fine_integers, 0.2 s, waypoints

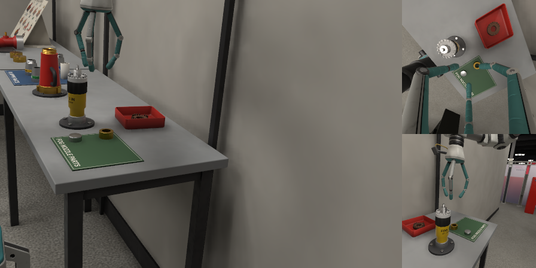R 403 -74 959, 0 0 -100, 53 -85 0, 59, tips 0 -36 200, 31 18 199, -31 18 199. Base. Camera 131 -1207 1189, 46 83 -33, 89 -45 10
40312,-7413,95881,-30197,-8591,-47,5867,0,-3552,19975,3104,1765,19944,-3125,1784,19934,0,0,0

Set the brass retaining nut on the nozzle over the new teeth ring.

41686,-10855,90173,-30620,-6862,-39,5907,0,-3575,19978,3136,1795,19950,-3159,1810,19939,0,0,0
